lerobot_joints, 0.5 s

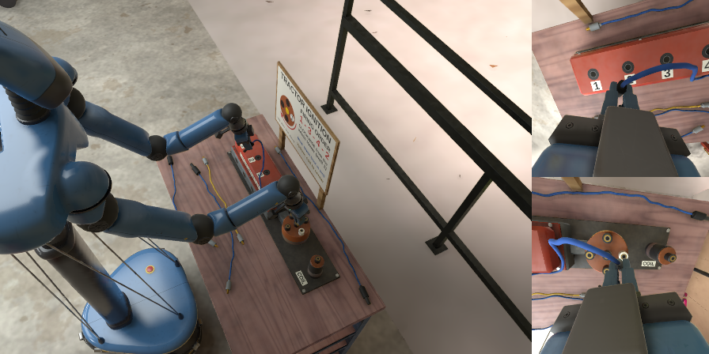R joints 4 37 74 -5 -98 -20, 686 -272 997, 22 -9 -97, 24 -96 15, 11. L joints -9 32 84 -2 -99 -15, 662 134 999, 28 0 -96, -38 -92 -11, 14. Torso joints 735. Base. Camera 226 -909 2319, 26 53 -81, 90 -43 1
{"right_j1.pos": 3.6, "right_j2.pos": 37.2, "right_j3.pos": 74.2, "right_j4.pos": -4.6, "right_j5.pos": -98.4, "right_j6.pos": -19.7, "right_grip.pos": 11, "left_j1.pos": -8.9, "left_j2.pos": 31.8, "left_j3.pos": 83.6, "left_j4.pos": -2.4, "left_j5.pos": -99.4, "left_j6.pos": -14.9, "left_grip.pos": 15, "t1.pos": 735.4, "forward.pos": 0.0, "left.pos": 0.0, "turn_left.pos": 0.0}

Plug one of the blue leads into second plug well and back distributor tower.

{"right_j1.pos": 3.0, "right_j2.pos": 30.1, "right_j3.pos": 82.2, "right_j4.pos": 0.1, "right_j5.pos": -82.8, "right_j6.pos": -7.8, "right_grip.pos": 0, "left_j1.pos": -8.1, "left_j2.pos": 23.9, "left_j3.pos": 91.7, "left_j4.pos": 1.0, "left_j5.pos": -81.8, "left_j6.pos": -5.2, "left_grip.pos": 0, "t1.pos": 735.4, "forward.pos": 0.0, "left.pos": 0.0, "turn_left.pos": 0.0}
